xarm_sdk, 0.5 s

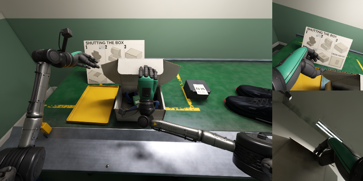R 578 -12 246, 99 0 14, -14 0 99, 2, tips 16 37 123, 24 54 127, 4 55 126, -12 52 123, -28 57 109. L 649 229 236, 36 -67 -65, -88 -48 0, 33, tips 15 -23 125, 21 -71 125, 4 -70 125, -12 -71 122, -28 -73 109. Base. Head 2 35. Camera 136 3 514, 75 3 -66, 3 -100 0
right.set_servo_cartesian([578.2, -12.2, 246.4, 82.2, 0.2, 89.9])
right.set_gripper_position(16)
right.move_thumb(15.8, 37.3, 123.2)
right.move_index(23.5, 53.6, 126.5)
right.move_middle(4.3, 54.6, 125.9)
right.move_ring(-12.2, 52.1, 122.5)
right.move_little(-27.9, 56.7, 109.0)
left.set_servo_cartesian([648.9, 229.3, 236.0, 179.7, -49.4, -61.1])
left.set_gripper_position(289)
left.move_thumb(14.8, -22.8, 124.5)
left.move_index(21.1, -70.5, 124.9)
left.move_middle(4.0, -70.4, 125.3)
left.move_ring(-12.3, -70.9, 121.6)
left.move_little(-27.6, -73.0, 109.1)
base.move(0.0, 0.0, 0.0)
head.move(2.0, 35.0)

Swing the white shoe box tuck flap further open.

right.set_servo_cartesian([579.6, -11.1, 249.6, 87.2, -0.2, 90.4])
right.set_gripper_position(0)
right.move_thumb(15.8, 38.3, 123.2)
right.move_index(23.5, 52.6, 126.5)
right.move_middle(4.3, 53.6, 125.9)
right.move_ring(-12.2, 51.2, 122.5)
right.move_little(-27.8, 56.6, 109.0)
left.set_servo_cartesian([651.3, 229.4, 235.0, 179.5, -49.4, -61.0])
left.set_gripper_position(283)
left.move_thumb(14.9, -22.9, 124.6)
left.move_index(21.1, -70.6, 124.7)
left.move_middle(3.9, -69.6, 124.9)
left.move_ring(-12.4, -71.1, 121.7)
left.move_little(-27.6, -72.7, 109.0)
